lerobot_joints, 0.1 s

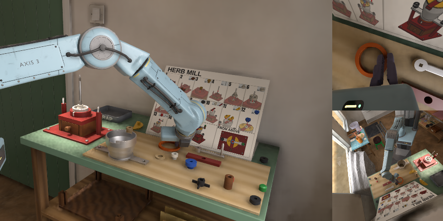R joints -12 69 -9 63 48 61 52, 741 204 27, 14 63 -77, 98 -21 0, 8. Torso joints 481. Base. Camera 409 -626 429, 29 91 -30, 96 -28 7
{"j1.pos": -11.6, "j2.pos": 69.4, "j3.pos": -9.4, "j4.pos": 62.7, "j5.pos": 47.6, "j6.pos": 61.1, "j7.pos": 51.8, "grip.pos": 11, "t1.pos": 480.5, "forward.pos": 0.0, "left.pos": 0.0, "turn_left.pos": 0.0}

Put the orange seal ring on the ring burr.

{"j1.pos": -12.1, "j2.pos": 66.5, "j3.pos": -9.5, "j4.pos": 64.7, "j5.pos": 46.3, "j6.pos": 62.2, "j7.pos": 51.9, "grip.pos": 1, "t1.pos": 480.7, "forward.pos": -0.1, "left.pos": -0.2, "turn_left.pos": 0.0}
